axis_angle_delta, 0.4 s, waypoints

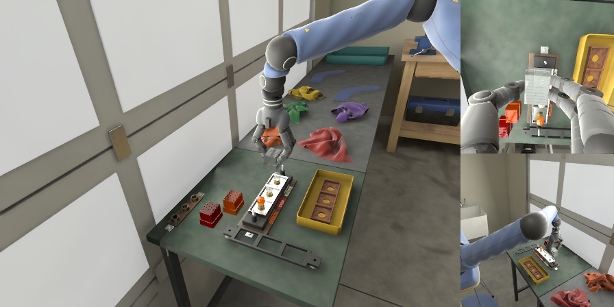R 774 -243 943, 0 -1 -100, -99 -11 0, 38, tips 0 -31 176, 15 29 178, -15 29 178. Base. Camera 373 521 1465, 52 -68 -51, -82 -57 -9

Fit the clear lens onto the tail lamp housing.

position: -2.1 1.4 -2.9; rotation: 0.00 0.73 0.68 0.7; gripper: 2.3; thumb: 0.0 1.4 -0.4; index: 0.0 -1.0 -0.3; middle: 0.0 -1.2 -0.3
base: 0.0 0.0 0.0
